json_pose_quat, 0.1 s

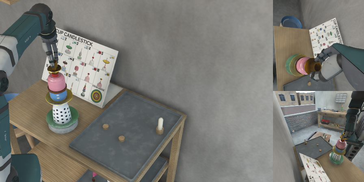R 197 471 354, 10 -34 -94, 2 94 -34, 35, tips 15 22 125, 23 71 125, 7 72 125. Base. Camera 422 -650 1121, 8 76 -64, 100 -9 3
{"arm": {"position": [0.197, 0.471, 0.354], "rotation": [0.051, -0.001, 0.984, -0.171], "gripper": 0.035, "thumb": [0.015, 0.022, 0.125], "index": [0.023, 0.071, 0.125], "middle": [0.007, 0.072, 0.125]}, "base": [0.000, 0.000, 0.000]}

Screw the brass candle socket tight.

{"arm": {"position": [0.194, 0.470, 0.354], "rotation": [0.173, -0.211, 0.952, -0.140], "gripper": 0.027, "thumb": [0.015, 0.027, 0.124], "index": [0.023, 0.068, 0.125], "middle": [0.007, 0.068, 0.125]}}
